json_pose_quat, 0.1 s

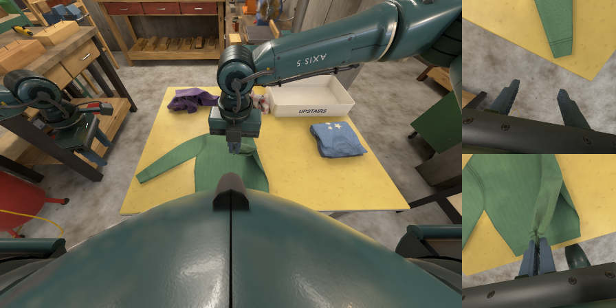R 366 -9 982, 0 0 -100, -10 -100 0, 5. L 385 386 937, 0 0 -100, -97 -24 0, 65. Base. Head 0 54. Camera 102 0 1323, 58 0 -81, 0 -100 0
{"right": {"position": [0.366, -0.009, 0.982], "rotation": [0.001, 0.999, -0.048, -0.001], "gripper": 0.005}, "left": {"position": [0.385, 0.386, 0.937], "rotation": [0.000, 0.787, -0.617, 0.000], "gripper": 0.065}, "base": [0.000, 0.000, 0.000], "head": [-0.001, 0.948]}

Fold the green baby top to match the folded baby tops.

{"right": {"position": [0.364, 0.023, 0.968], "rotation": [0.001, 0.995, -0.096, -0.001], "gripper": 0.004}, "head": [-0.001, 0.947]}
